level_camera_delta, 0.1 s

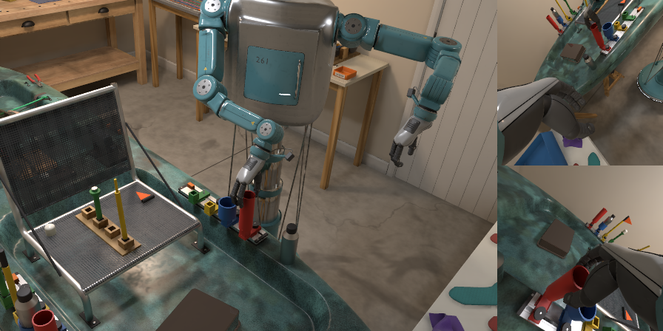R 56 902 1165, 3 100 -2, -71 0 -71, 56, tips 15 11 124, 24 82 125, 7 82 125. L 519 729 1187, 25 95 19, 76 -31 58, 40, tips 15 -19 124, 24 -74 125, 6 -74 126. Base. Camera 1066, 4 55 83, 100 -6 0

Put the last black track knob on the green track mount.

R499483500500500500496t500503500i500497500m500497500 L500500500500500500499t500499500i500500500m500501500
